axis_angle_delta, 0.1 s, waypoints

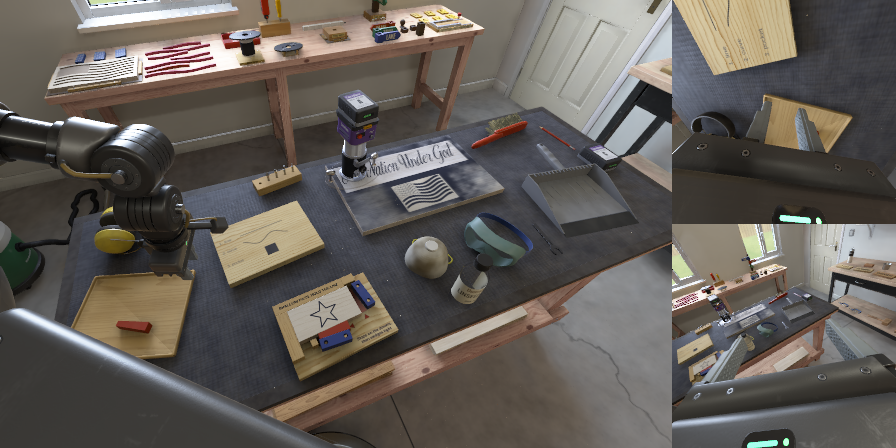R 209 -483 500, 94 19 -29, 22 -97 7, 110. L 350 431 114, 9 15 -98, -92 -37 -14, 34. Base. Head 20 50. Camera 122 27 667, 60 22 -77, 34 -94 0

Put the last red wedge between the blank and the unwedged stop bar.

right position: 0.0 0.0 0.0
left position: -4.8 3.2 -1.9; rotation: 0.55 0.72 -0.42 7.2
base: 0.0 0.0 0.0
head: -0.4 -0.1
